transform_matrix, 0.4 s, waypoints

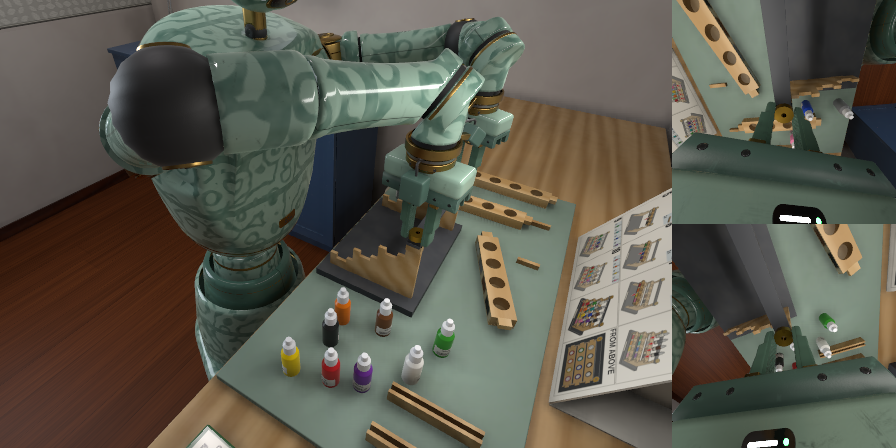R 498 -108 985, 1 0 -100, 99 -14 1, 23. L 501 107 985, 2 1 -100, -94 33 -1, 25. Base. Camera 617 -545 1347, -40 67 -63, 85 52 2
right matrix: 0.138 0.990 0.014 0.498 0.990 -0.138 0.001 -0.108 0.002 0.014 -1.000 0.985; gripper: 0.023
left matrix: -0.327 -0.945 0.017 0.501 -0.945 0.327 0.012 0.107 -0.017 -0.012 -1.000 0.985; gripper: 0.025
base: 0.000 0.000 0.000

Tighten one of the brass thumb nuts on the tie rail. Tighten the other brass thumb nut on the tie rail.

right matrix: 0.898 0.441 0.002 0.498 0.441 -0.897 -0.010 -0.109 -0.003 0.010 -1.000 0.983; gripper: 0.016
left matrix: -0.967 -0.255 0.024 0.502 -0.255 0.967 0.007 0.107 -0.025 0.001 -1.000 0.985; gripper: 0.015
